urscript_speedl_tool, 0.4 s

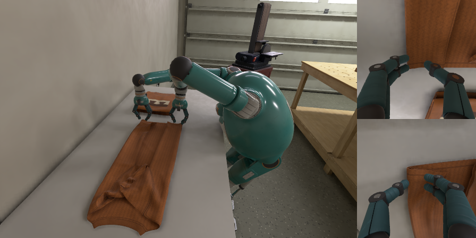R -196 573 1029, 5 100 -1, 99 -5 -15, 31, tips 0 -24 145, 12 23 146, -12 23 146. L 23 574 1001, -3 100 0, -99 -3 14, 30, tips 0 24 145, 12 -23 146, -12 -23 147. Base. Camera 622, 2 49 87, 100 -4 0

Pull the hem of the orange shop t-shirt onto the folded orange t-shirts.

speedl(in_tool([0.002, -0.001, 0.046, 0.00, 0.00, 0.00]), a=5) # right
rq_move(194) # right
set_thumb([0.000, 0.000, 0.000]) # right
set_index([0.000, 0.000, 0.000]) # right
set_middle([0.000, 0.000, 0.000]) # right
speedl(in_tool([-0.001, -0.003, 0.045, 0.00, 0.00, 0.00]), a=5) # left
rq_move(195) # left
set_thumb([0.000, 0.000, 0.000]) # left
set_index([0.000, 0.000, 0.000]) # left
set_middle([0.000, 0.000, 0.000]) # left
set_base([0.000, 0.000, 0.000])
